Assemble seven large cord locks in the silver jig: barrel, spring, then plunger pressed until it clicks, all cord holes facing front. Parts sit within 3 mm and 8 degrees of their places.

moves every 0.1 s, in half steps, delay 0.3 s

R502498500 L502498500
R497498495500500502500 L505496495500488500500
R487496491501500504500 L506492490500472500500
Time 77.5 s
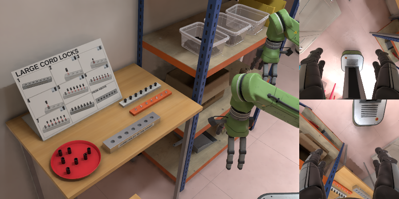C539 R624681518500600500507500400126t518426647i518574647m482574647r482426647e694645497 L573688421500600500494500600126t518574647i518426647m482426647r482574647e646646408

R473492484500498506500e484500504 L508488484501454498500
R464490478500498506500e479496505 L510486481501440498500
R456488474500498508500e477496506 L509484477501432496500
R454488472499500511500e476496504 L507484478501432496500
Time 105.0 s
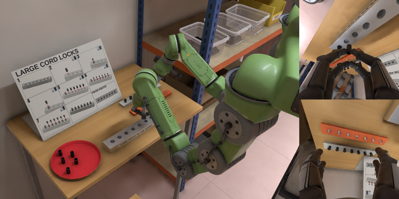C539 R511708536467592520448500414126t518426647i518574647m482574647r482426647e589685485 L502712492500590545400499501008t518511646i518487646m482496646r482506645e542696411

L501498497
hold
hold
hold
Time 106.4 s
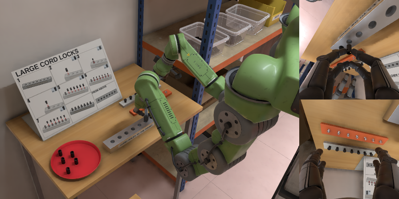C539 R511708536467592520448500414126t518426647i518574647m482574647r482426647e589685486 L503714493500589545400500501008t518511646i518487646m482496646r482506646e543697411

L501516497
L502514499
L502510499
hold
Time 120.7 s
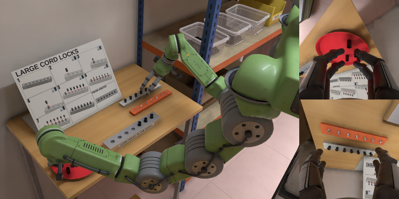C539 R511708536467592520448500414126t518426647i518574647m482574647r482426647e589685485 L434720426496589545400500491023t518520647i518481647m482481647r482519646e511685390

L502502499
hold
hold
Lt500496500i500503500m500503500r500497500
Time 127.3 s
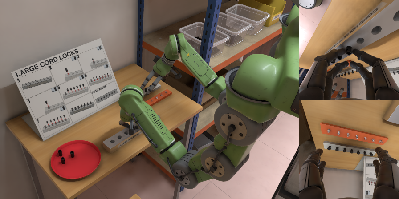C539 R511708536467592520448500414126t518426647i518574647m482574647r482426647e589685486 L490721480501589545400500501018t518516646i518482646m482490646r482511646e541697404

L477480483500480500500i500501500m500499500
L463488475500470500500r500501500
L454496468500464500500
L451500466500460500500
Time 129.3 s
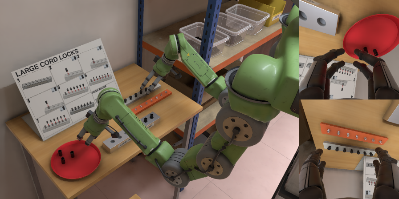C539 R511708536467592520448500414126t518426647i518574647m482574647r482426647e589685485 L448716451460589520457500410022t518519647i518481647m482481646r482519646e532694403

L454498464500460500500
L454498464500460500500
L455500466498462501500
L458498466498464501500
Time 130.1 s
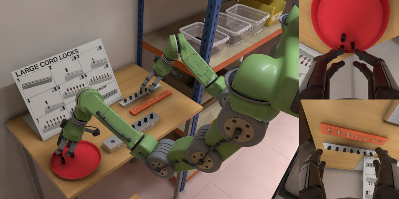C539 R511708536467592520448500414126t518426647i518574647m482574647r482426647e589685485 L428716436456589494512500401022t518519647i518481647m482481646r482519646e519688407

hold
hold
hold
hold
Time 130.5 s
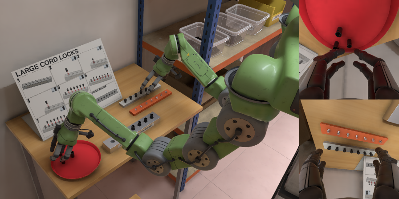C539 R511708536467592520448500414126t518426647i518574647m482574647r482426647e589685485 L423720433457589489524500403022t518519647i518481647m482481646r482519646e517686407

L502512499
L502522499
L503526501
L503518501
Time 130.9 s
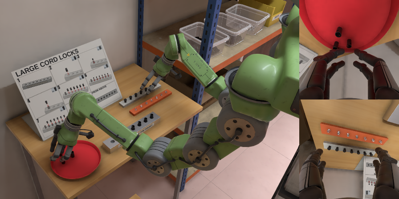C539 R511708536467592520448500414126t518426647i518574647m482574647r482426647e589685485 L424720433456589489524500403022t518519647i518481647m482481646r482519646e517686407

L502510499
hold
hold
hold
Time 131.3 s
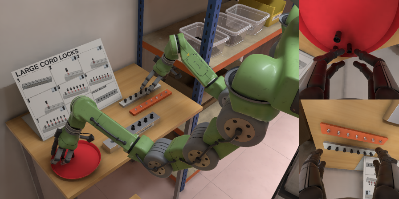C539 R511708536467592520448500414126t518426647i518574647m482574647r482426647e589685485 L424725433456589489524500403022t518519647i518481647m482481646r482519646e518687407

Lt500494499i500505500m500504500r500495500
hold
Lt500494500i500505500m500504500
Lt500495500i500505500m500504500r500495500
Lt500495500i500505500m500504500r500495500
Lt500501500i500500499m500504500r500495500
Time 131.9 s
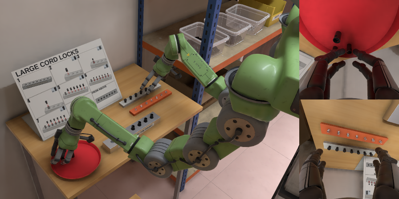C539 R511708536467592520448500414126t518426647i518574647m482574647r482426647e589685485 L424725433456589489524500403015t518515646i518484647m482484646r482516646e518688407

Li500500499m500505500r500495500
Lm500505500r500495500
Lm500505500r500495500
Lm500505500
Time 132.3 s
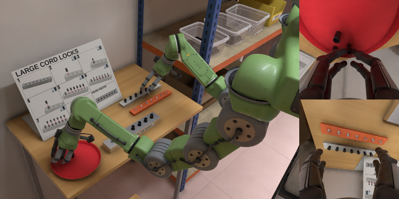C539 R511708536467592520448500414126t518426647i518574647m482574647r482426647e589685485 L424725433456589489524500403011t518513647i518486647m482488646r482511647e518688407

Lt500495498i500506498m500505498r500495498
Lt500490496i500513495m500511494r500488494
Lt500487495i500518493m500516491r500483491
L502492499
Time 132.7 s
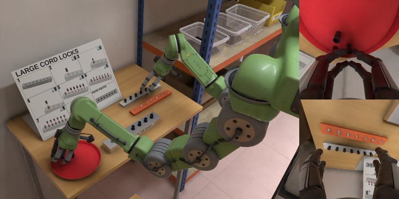C539 R511708536467592520448500414126t518426647i518574647m482574647r482426647e589685485 L424725433456589489524500403012t518514647i518485647m482493647r482507647e518688407

L502484499
L505466502
L510448506
L529440518500502500500
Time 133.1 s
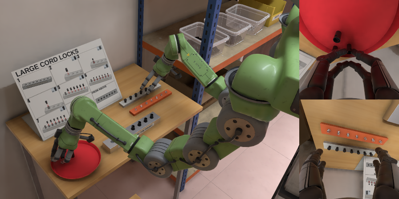C539 R511708536467592520448500414126t518426647i518574647m482574647r482426647e589685485 L424724433456589489524500403008t518512646i518487646m482494646r482505646e518687407

L555448533500506500500
L578466548500510500500
L589484555500512500500
L594496560499512498500
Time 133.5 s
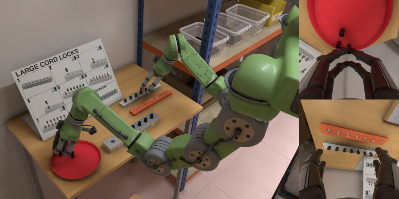C539 R511708536467592520448500414126t518426647i518574647m482574647r482426647e589685485 L427714436456589490523500403008t518512646i518487646m482494646r482505646e518686408

L594500560499510498500e545522514
L593500558499510498500
L593502558499512498500
L594500560500512500500
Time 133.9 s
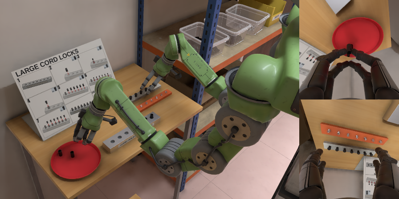C539 R511708536467592520448500414126t518426647i518574647m482574647r482426647e589685485 L445711447455589494515500401008t518512646i518487646m482494646r482505646e527690410

L594500560500512500500
L589500555499512498500
L581500550499510498500
L564508540501508497500
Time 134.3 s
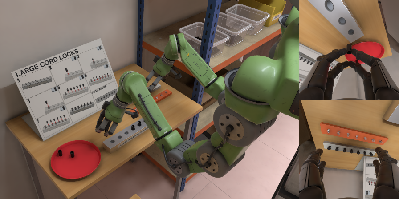C539 R511708536467592520448500414126t518426647i518574647m482574647r482426647e589685486 L464711460454589497507500400008t518512646i518487646m482494646r482505646e537693412

L540516526502506499500
L519518510
hold
L502502499
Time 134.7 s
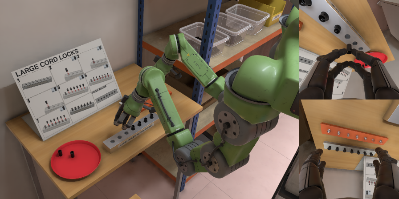C539 R511708536467592520448500414126t518426647i518574647m482574647r482426647e589685486 L479712470455589500500500400008t518512646i518487646m482494646r482505646e543694414

hold
hold
L501498497
hold
hold
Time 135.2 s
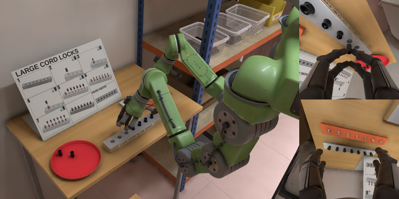C539 R511708536467592520448500414126t518426647i518574647m482574647r482426647e589685486 L480714471455589500499500400008t518512646i518487646m482494646r482505646e545695413

hold
L501510497500498500500
L501522497500496500500
L501524497
L501520497
L501516497
L501516497
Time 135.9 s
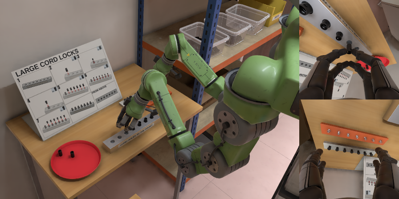C539 R511708536467592520448500414126t518426647i518574647m482574647r482426647e589686486 L480716470455589500500500400008t518512646i518487646m482494646r482505646e545696412

hold
L502502499
hold
hold
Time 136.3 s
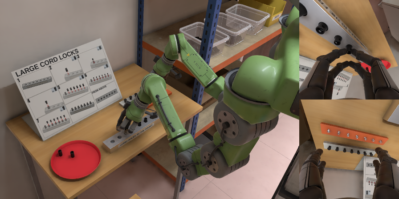C539 R511708536467592520448500414126t518426647i518574647m482574647r482426647e589686486 L480720470455589500501500400008t518512646i518487646m482494646r482505646e546697411

L501500497t500494498i500509497m500507497r500492497
Lt500500499i500501500m500501500r500499500
Lt500501500i500499500m500499500r500501500
Lt500502500i500499500m500499500r500502500
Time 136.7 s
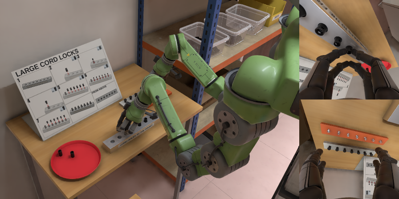C539 R511708536467592520448500414126t518426647i518574647m482574647r482426647e589686486 L480721470455589500501500400008t518512646i518487646m482494646r482505646e546697411

Lt500502500i500498499m500498499r500502499
Lt500503500i500498500m500498500r500502500
L502496499t500506500i500493500m500490500r500511500
L502490499t500504500i500495500
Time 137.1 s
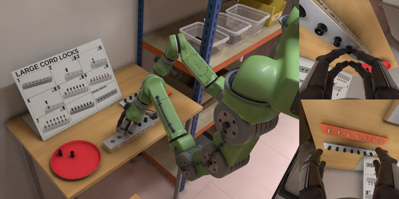C539 R511708536467592520448500414126t518426647i518574647m482574647r482426647e589686486 L480721470455589500501500400012t518513647i518485647m482492646r482507647e546697411

L502480499i500498500m500492500
L498472497r500504500
L475474484500504500500
L451482470500508500500
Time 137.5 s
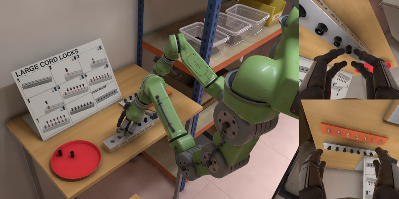C539 R511708536467592520448500414126t518426647i518574647m482574647r482426647e589686486 L480720470455589500501500400022t518519647i518481646m482485646r482515646e546697411

L424490456500514500500
L407496445500516500500
L397498441500518500500
L397498441501518502500
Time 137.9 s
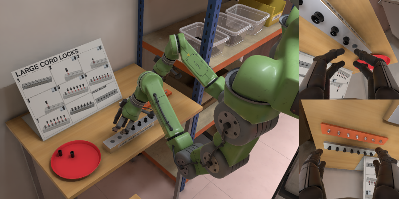C539 R511708536467592520448500414126t518426647i518574647m482574647r482426647e589686486 L475716467455589501498500400022t518519647i518481646m482482646r482519647e543696411

L397498441501518502500
L400498442501518502500
L406498443501516502500
L416504449499514503500
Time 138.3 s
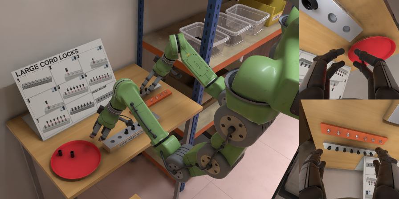C539 R511708536467592520448500414126t518426647i518574647m482574647r482426647e589686486 L455715456456589507486500401022t518519647i518481646m482482646r482519647e535695408

L444516465498510501500
L471524482
L492518493501502502500
hold
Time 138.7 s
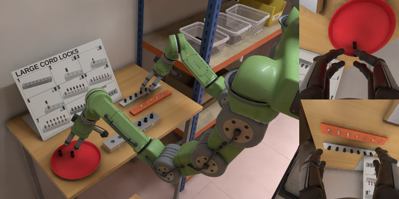C539 R511708536467592520448500414126t518426647i518574647m482574647r482426647e589686486 L435716445457589512474500403022t518519647i518481646m482482646r482519647e524691405

hold
hold
hold
L501512502
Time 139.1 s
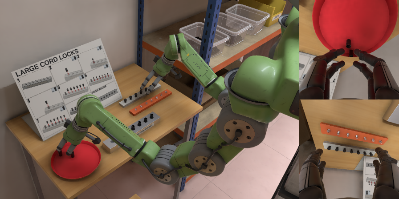C539 R511708536467592520448500414126t518426647i518574647m482574647r482426647e589686486 L431719442457589513472500404022t518519647i518481646m482482646r482519647e523691403

L501524502
L501526502
L503518501
L503508501
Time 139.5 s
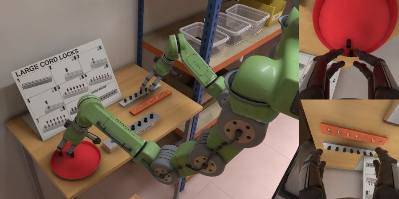C539 R511708536467592520448500414126t518426647i518574647m482574647r482426647e589686486 L431720443456589513472500404022t518519647i518481646m482482646r482519647e523692403

hold
hold
hold
Lt500495500i500505500m500504500r500495500
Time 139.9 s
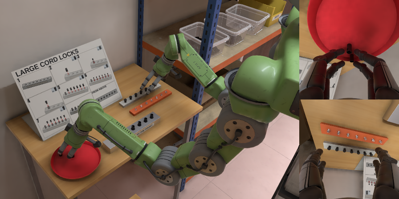C539 R511708536467592520448500414126t518426647i518574647m482574647r482426647e589686486 L431725443457589513472500404022t518519647i518481646m482482646r482519647e524692403

hold
Lt500495500i500505500r500495500
Lt500495500i500505500m500504500r500495500
Lt500495500i500505500m500504500r500495500
Lt500501500i500500499r500495500
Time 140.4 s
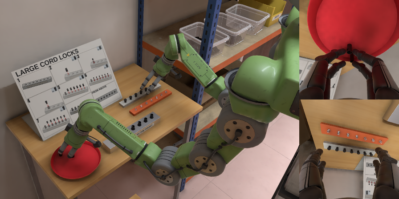C539 R511708536467592520448500414126t518426647i518574647m482574647r482426647e589686486 L431725443457589513472500404014t518515647i518485647m482485646r482515647e524693403

L502500499t500501499i500500499m500504500r500495500
Lm500504500r500495500
Lm500504500r500495500
Lm500504500
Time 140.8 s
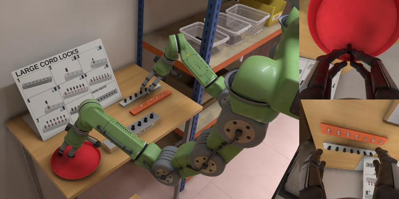C539 R511708536467592520448500414126t518426647i518574647m482574647r482426647e589686486 L431725443456589513472500404012t518514647i518486647m482488646r482510647e524692403

Lm500504500
Lt500498500i500503499m500503499r500496498
Lt500494498i500510497m500509496r500489495
Lt500490496i500515494m500514492r500483491
Lt500489495i500516493m500515492r500483491
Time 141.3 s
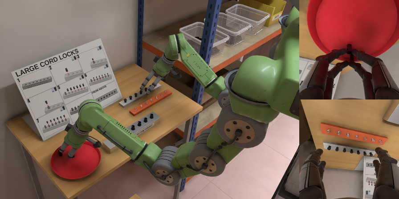C539 R511708536467592520448500414126t518426647i518574647m482574647r482426647e589686486 L431725443456589513472500404012t518514646i518486646m482492647r482506647e524693403

Lt500489495m500516492r500483491
hold
hold
L502488499
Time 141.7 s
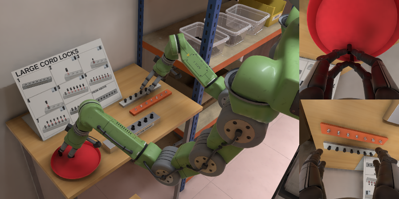C539 R511708536467592520448500414126t518426647i518574647m482574647r482426647e589686486 L431725443457589513472500404008t518512646i518488646m482493646r482504646e524693403

L502476499
L505454502500504500500
L512438505500510500500
L527442512500520500500
L541458520500530500500
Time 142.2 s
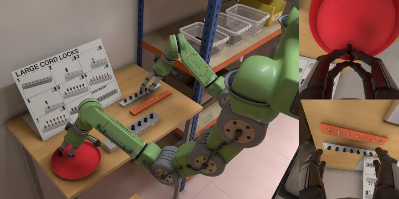C539 R511708536467592520448500414126t518426647i518574647m482574647r482426647e589686486 L431723443456589513472500404008t518512646i518488646m482493646r482504646e524692403

L546478524500538500500
L547492526499540498500
L548500523499538498500
L548498523500538500500
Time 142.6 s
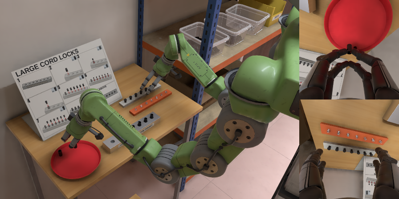C539 R511708536467592520448500414126t518426647i518574647m482574647r482426647e589686486 L436712446458589519459500409008t518512646i518488646m482493646r482504646e524691404

L548498523500538500500
L549498525502540499500
L549500525502540499500
L550500522500538500500
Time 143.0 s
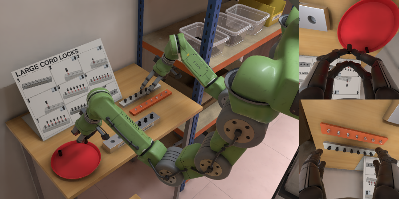C539 R511708536467592520448500414126t518426647i518574647m482574647r482426647e589686486 L445711451465589529436499424008t518512646i518488646m482493646r482504646e528693402

L550500522500538500500
L548498523500538500500
L548498523499538498500
L548498523499538498500
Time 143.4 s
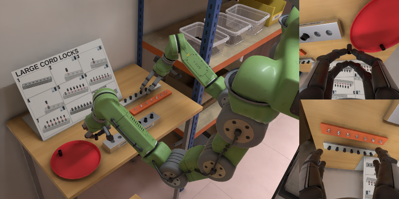C539 R511708536467592520448500414126t518426647i518574647m482574647r482426647e589686486 L456711457474589538417500445008t518512646i518488646m482493646r482504646e531694402

L549498521502538499500
L549500521502538499500
L546500520500536500500
L540500518500532500500
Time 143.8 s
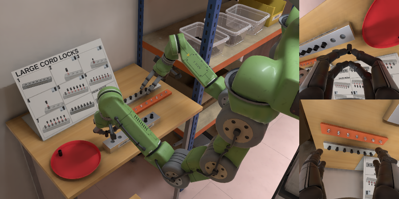C539 R511708536467592520448500414126t518426647i518574647m482574647r482426647e589686486 L466711462486589543405500469008t518512646i518488646m482493646r482504646e532694402

L528510514500522500500
L517520506499514498500
L510516501
L504504500502502499500
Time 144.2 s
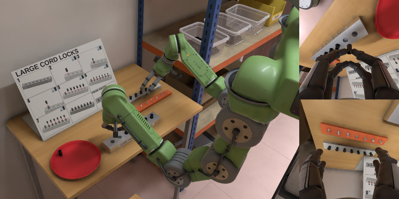C539 R511708536467592520448500414126t518426647i518574647m482574647r482426647e589686486 L475711467497589545400499495008t518512646i518488646m482493646r482504646e534694403

hold
hold
hold
L502514499
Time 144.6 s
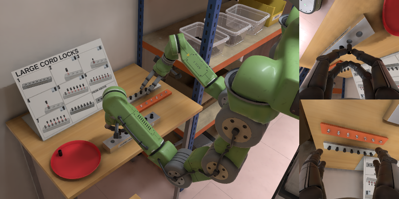C539 R511708536467592520448500414126t518426647i518574647m482574647r482426647e589686486 L478714468501589545400500501008t518512646i518488646m482493646r482504646e535694403

L502528499
L503532498
L503526498
L502514499
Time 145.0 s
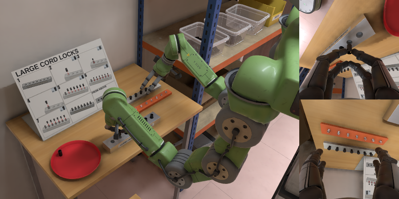C539 R511708536467592520448500414126t518426647i518574647m482574647r482426647e589686486 L478716468501589545400500501008t518512646i518488646m482493646r482504646e535695402

L502504499
hold
hold
L502500499t500494498i500508497m500508497r500491496
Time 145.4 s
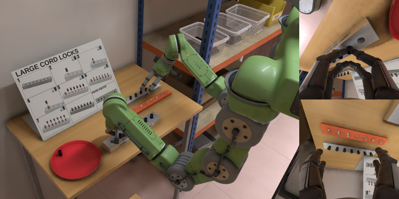C539 R511708536467592520448500414126t518426647i518574647m482574647r482426647e589686486 L478721468501589545400500501008t518512646i518488646m482493646r482504646e537696401

Lt500499500i500501500m500501500r500499500
L502500499498502501500t500501500i500499500m500499500r500501500
Lt500502500i500498500m500499500r500502500
L502500499500500500500t500502499m500498499r500502499
